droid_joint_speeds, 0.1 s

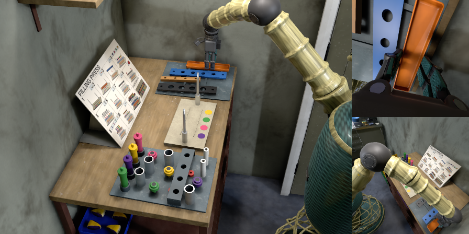R joints 137 7 -44 91 30 -56 -59, 679 -645 47, 0 0 -100, 4 -100 0, 50. Torso joints 474. Camera 405 997 1140, 21 -72 -66, -97 -25 -3

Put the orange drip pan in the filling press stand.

[0.10, -0.14, -0.09, -0.01, 0.02, -0.19, -0.06, 0.59, 0.000]
